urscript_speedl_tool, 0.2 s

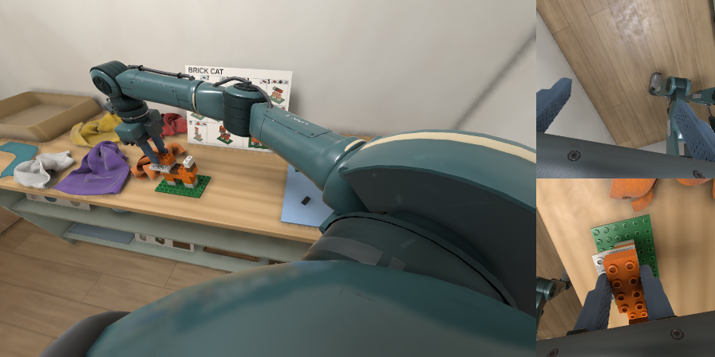R -329 339 422, 1 100 0, 19 -1 98, 31. L -550 237 -185, 0 100 0, 72 0 69, 110. Base. Head -44 46. Camera 463, 0 72 69, 100 0 0

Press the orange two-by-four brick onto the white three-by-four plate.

speedl(in_tool([0.004, 0.005, 0.028, 0.00, 0.00, 0.00]), a=5) # right
rq_move(254) # right
speedl(in_tool([0.000, 0.000, 0.000, 0.00, 0.00, 0.00]), a=5) # left
rq_move(0) # left
set_base([0.000, 0.000, 0.00])
set_head([0.00, 0.00])
